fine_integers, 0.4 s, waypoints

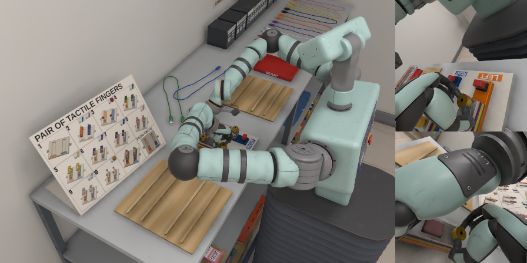R 474 57 906, 0 0 -100, 39 92 0, 10, tips 13 23 91, 15 54 92, 5 38 53. L 392 53 905, 0 0 -100, 50 87 0, 10, tips 15 -23 91, 15 -54 91, 5 -37 53. Base. Camera 11 926 1847, 36 -64 -68, -87 -50 1
47450,5661,90552,6248,30776,37,1010,1257,2303,9087,1482,5377,9184,516,3770,5299,39193,5279,90532,-8076,-30337,-1,957,1511,-2331,9088,1471,-5351,9149,540,-3744,5323,0,0,0

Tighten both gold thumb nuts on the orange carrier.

47355,5792,90473,-1157,31385,-149,1639,1200,1820,9092,1452,5817,9182,518,3775,5294,39294,5565,90437,-605,-31401,-116,1655,1492,-1777,9081,1363,-5824,9148,542,-3753,5325,-2,23,0
